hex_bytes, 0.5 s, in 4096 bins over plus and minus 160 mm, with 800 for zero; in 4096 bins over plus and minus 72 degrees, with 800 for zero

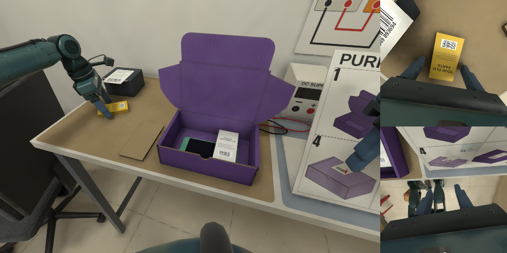R 275 205 150, 0 100 0, 99 0 -12, 50. L -291 345 498, 22 97 8, 34 0 -94, 86. Base. Head 7 41. Camera 365, 0 66 75, 100 0 0

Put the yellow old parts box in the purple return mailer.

8008008008008008008B180080080E800800800858800800800800800
